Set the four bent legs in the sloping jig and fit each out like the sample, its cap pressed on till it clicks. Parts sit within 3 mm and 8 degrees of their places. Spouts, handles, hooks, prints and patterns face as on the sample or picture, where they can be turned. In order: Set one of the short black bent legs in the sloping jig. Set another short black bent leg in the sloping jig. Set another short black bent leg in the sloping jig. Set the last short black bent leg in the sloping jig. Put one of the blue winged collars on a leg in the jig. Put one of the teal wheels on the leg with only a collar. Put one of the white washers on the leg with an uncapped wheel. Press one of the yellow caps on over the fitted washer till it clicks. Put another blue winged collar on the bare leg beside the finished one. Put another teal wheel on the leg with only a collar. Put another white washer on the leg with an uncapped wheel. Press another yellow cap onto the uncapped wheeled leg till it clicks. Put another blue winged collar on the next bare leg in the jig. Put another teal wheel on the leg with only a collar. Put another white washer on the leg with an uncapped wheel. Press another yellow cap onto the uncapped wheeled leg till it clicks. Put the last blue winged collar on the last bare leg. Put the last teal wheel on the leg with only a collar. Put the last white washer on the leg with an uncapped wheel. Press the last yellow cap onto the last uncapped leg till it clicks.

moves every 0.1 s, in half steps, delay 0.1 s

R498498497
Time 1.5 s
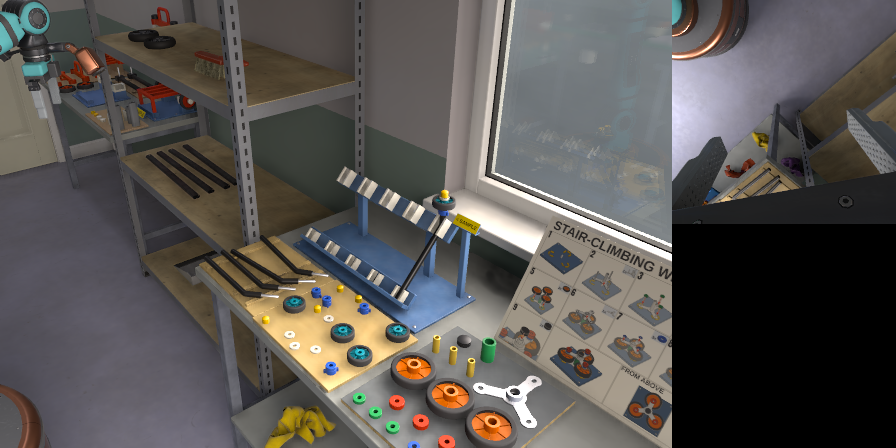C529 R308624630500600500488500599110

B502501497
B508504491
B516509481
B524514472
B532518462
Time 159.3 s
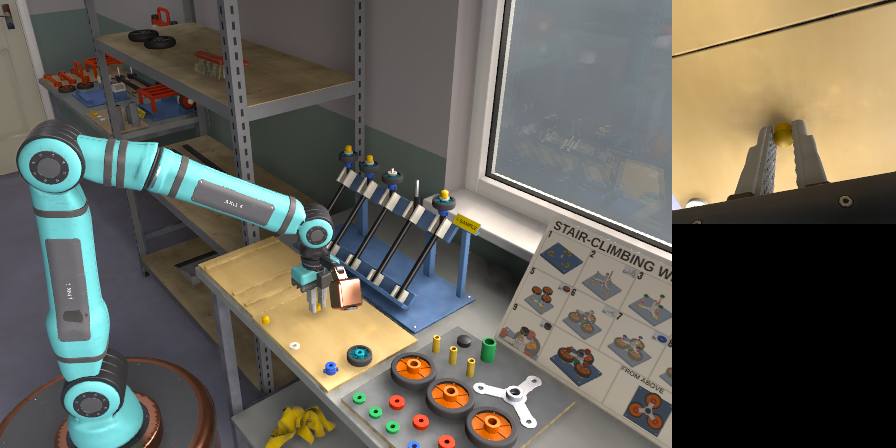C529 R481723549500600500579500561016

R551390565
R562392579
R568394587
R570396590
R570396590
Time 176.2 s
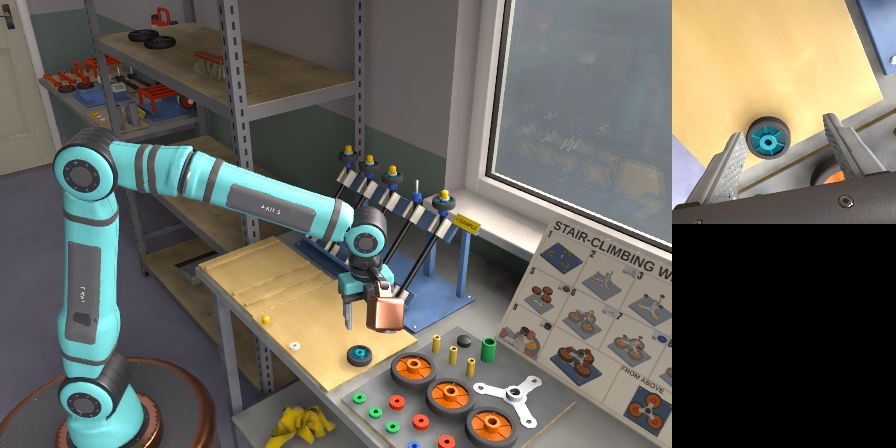C529 R508714512500600501595500532069

R480532452
R489514476
hold
R496498498
hold
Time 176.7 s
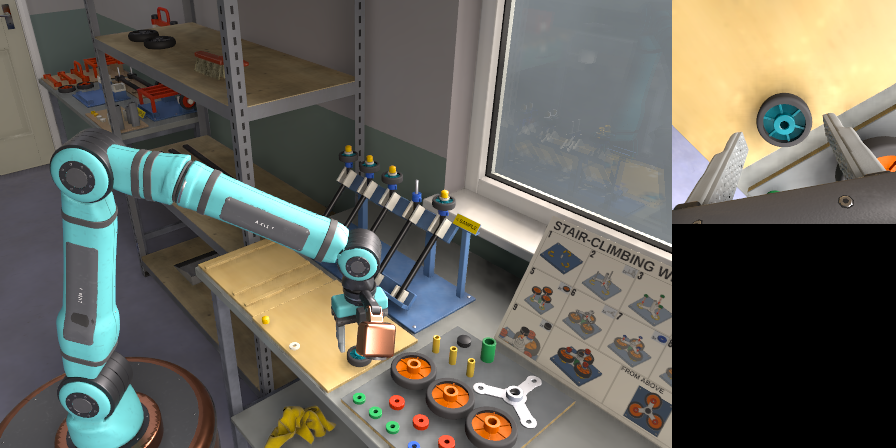C529 R506718506500600500596500530069

hold
R499512498
R500528497
R500542497
R499546498
R497536500
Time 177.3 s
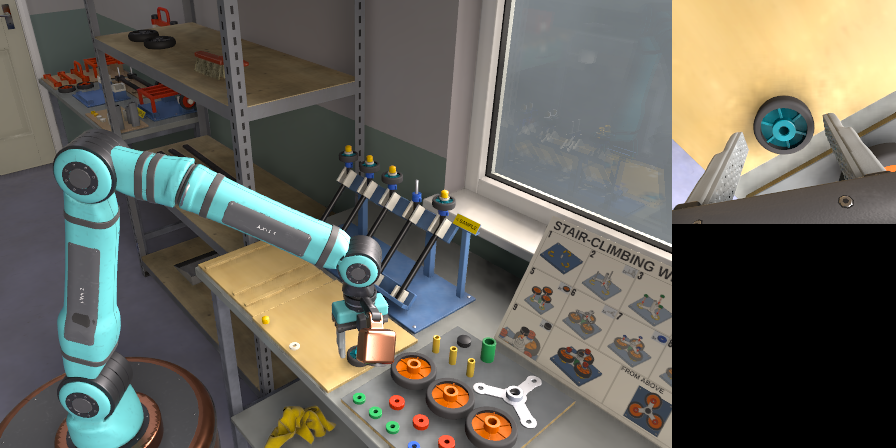C529 R506724505500600500595500530069

R497524500
hold
hold
hold
R497498500500500497475
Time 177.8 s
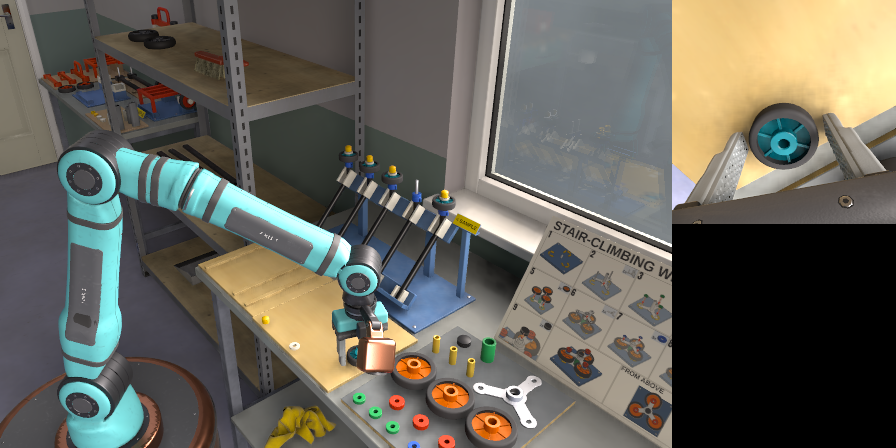C529 R506727505500600500595500530069

hold
hold
R498496501500500500500
hold
hold
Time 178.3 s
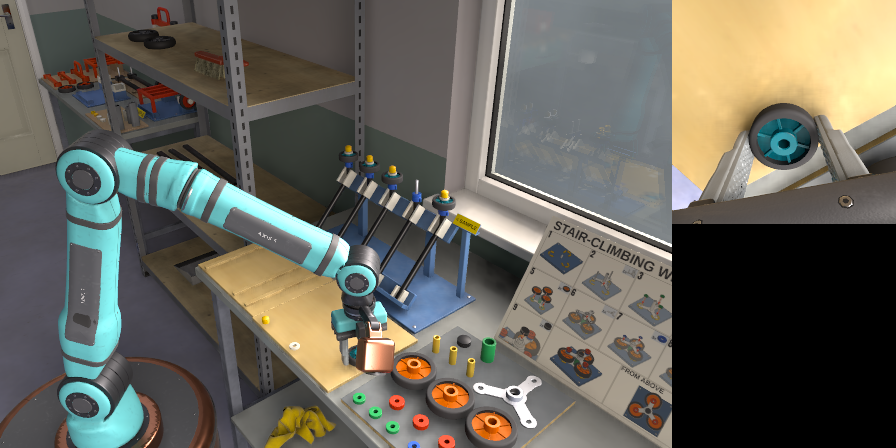C529 R506727506500600500595500530055

hold
hold
R497472500
R501446504
R511414524500498500500
R524398550500494500500
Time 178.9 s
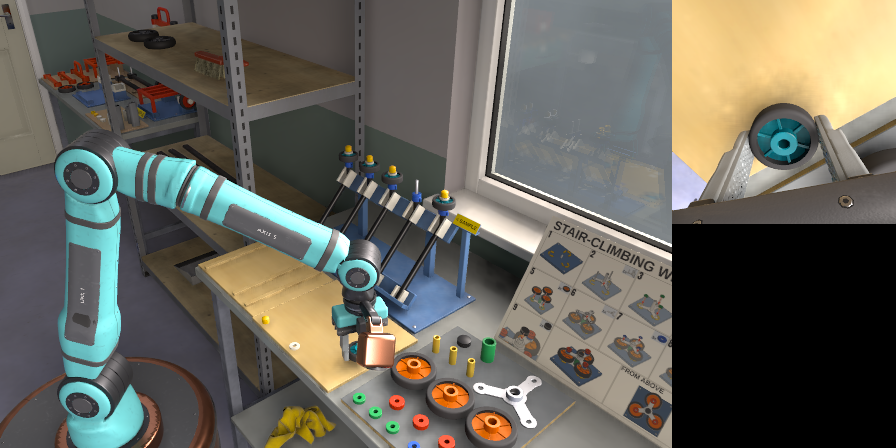C529 R506721506500600500595500530055

R538394577500490500500
R546396594500488500500
R550402603500486500500
R553404606500486500500
R553404606502486499500
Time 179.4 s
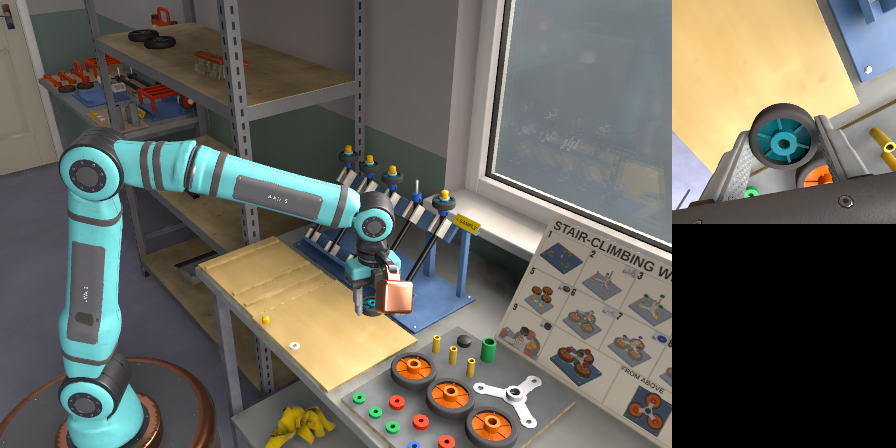C529 R516701524500600499593500537055

R553404606503486500500
R551404607503486500500
R551406607503486500500
R551404607502486499500
R553404606502488499500
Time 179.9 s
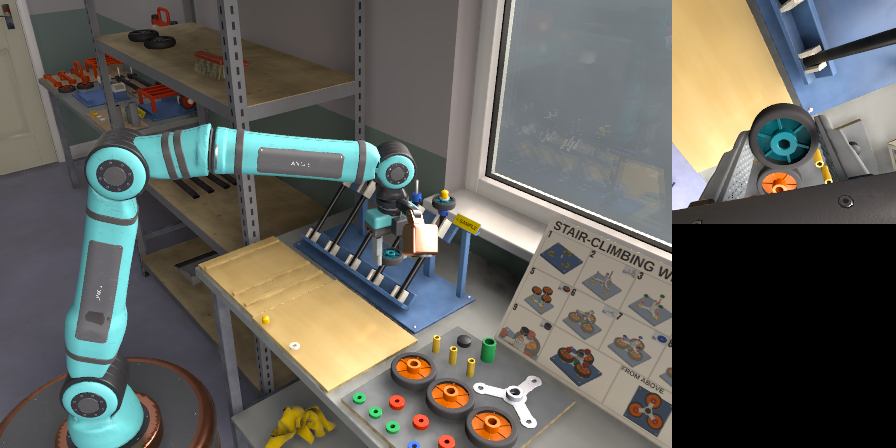C529 R527682546500600500589500546055

R553404606500488500500
R554406608500486500500
R554410610500486500500
R555416612502486499500
R558434620502486499500
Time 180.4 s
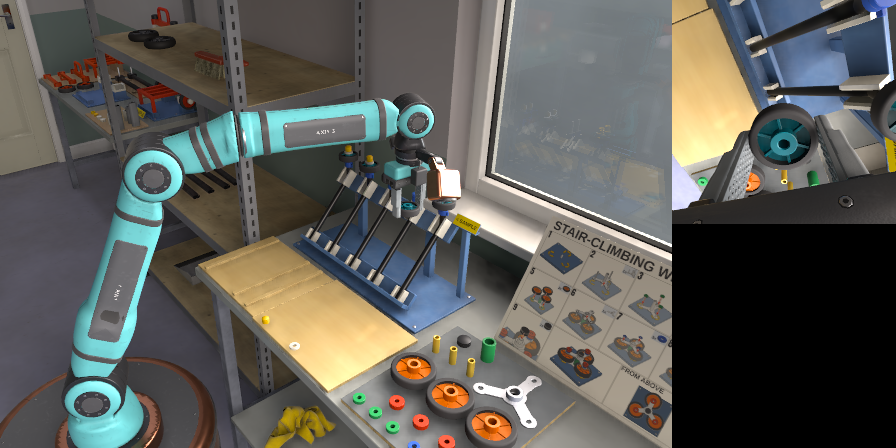C529 R538663568500600499584500554055

R559452621502486499500
R554472610501488502500
R543486591501490502500
R526494556
hold
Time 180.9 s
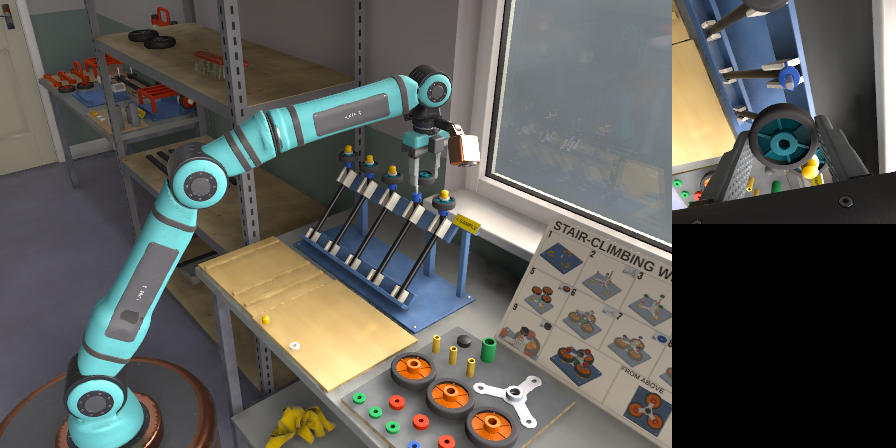C529 R548658588500600500579500561055

hold
hold
hold
hold
hold
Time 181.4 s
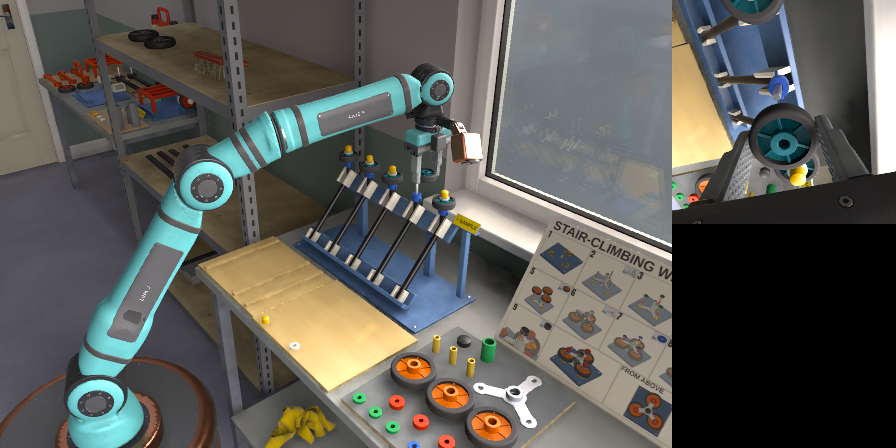C529 R549658589500600500579500561055

R480500523
R467506542
R465512543
R477520529
R491532507
R496542501
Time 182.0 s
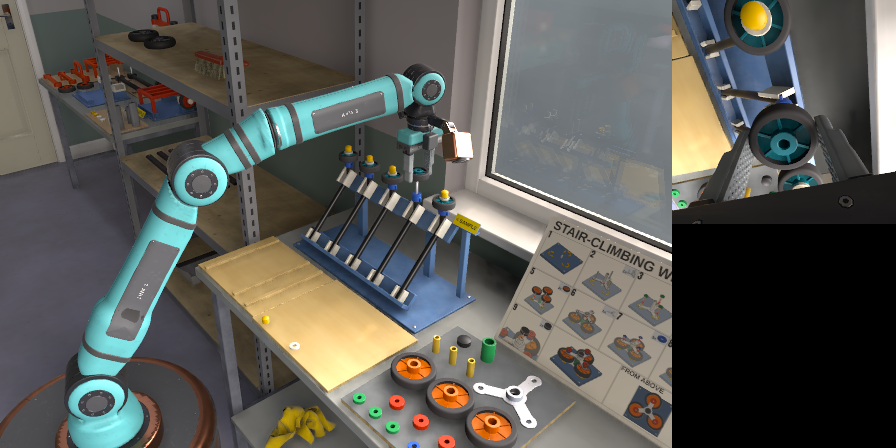C529 R545660595500600500579500561055

R499544498
R499540498
R499530498
R499518498
R497508500
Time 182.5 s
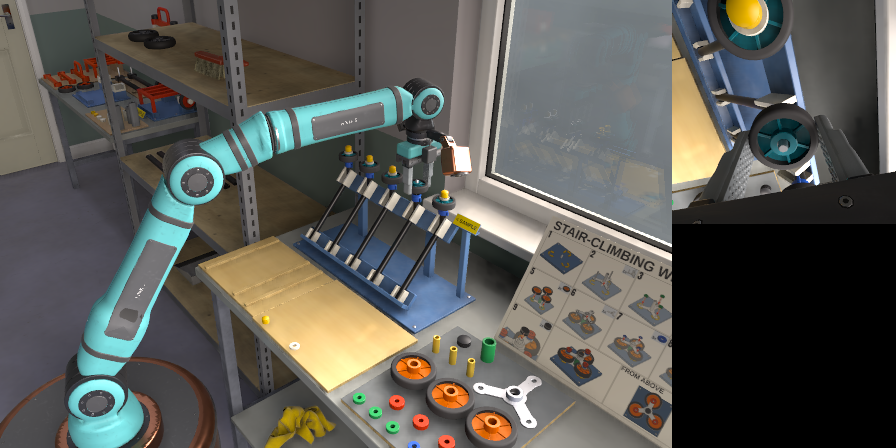C529 R545669595500600500579500561055

hold
hold
hold
R497496500499500498514
hold
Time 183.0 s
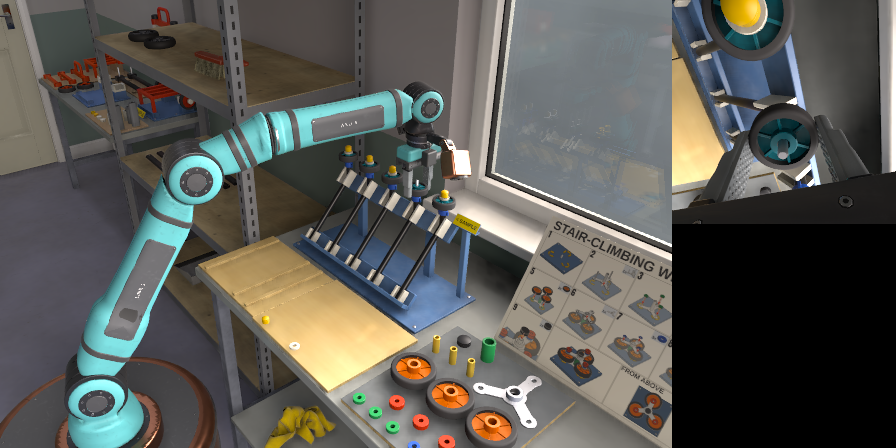C529 R545670595500600500579500561055

hold
hold
R497494500
R497474500
R493452498
R480428488
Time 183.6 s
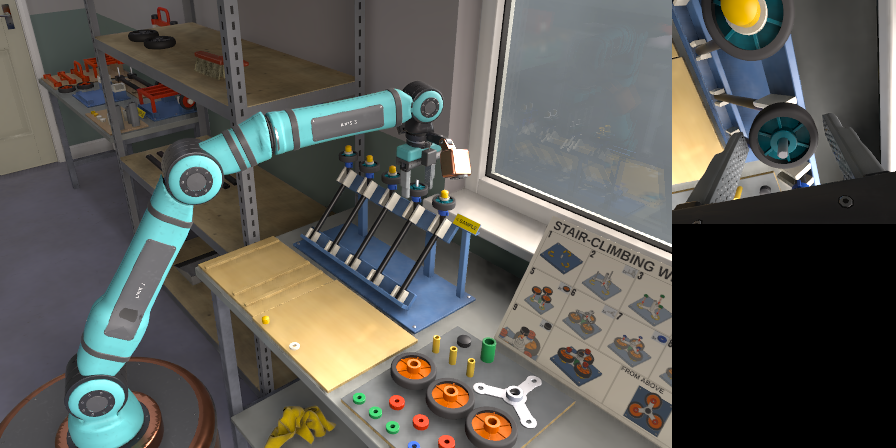C529 R545668595500600499579500561069

R461422472
R434444448
R410478428502500499469
R401518415
R402544411
